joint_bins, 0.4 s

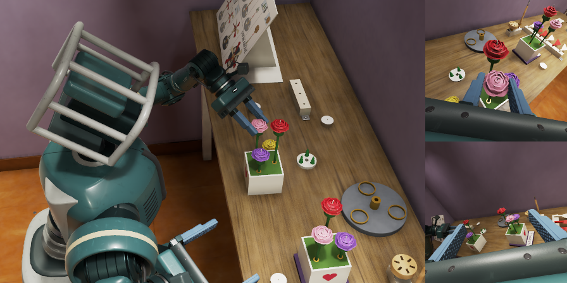R joints 10 57 74 143 -70 83 30, 268 -308 1139, 87 50 -7, 47 -85 -22, 110. L joints 42 48 -10 137 -105 83 17, 416 153 986, 59 -60 -54, -71 -71 1, 40. Torso joints 242. Base. Camera 166 -817 1944, 9 69 -71, 99 -13 0

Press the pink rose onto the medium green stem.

128 127 128 129 128 128 128 255 115 126 131 131 121 125 123 71 129 128 128 128
